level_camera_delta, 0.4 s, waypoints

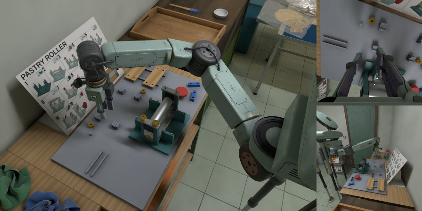R -193 693 544, 1 100 -1, 19 1 98, 34. Camera 845, 0 77 63, 100 0 0

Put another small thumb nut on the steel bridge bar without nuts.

R452535515500431501501
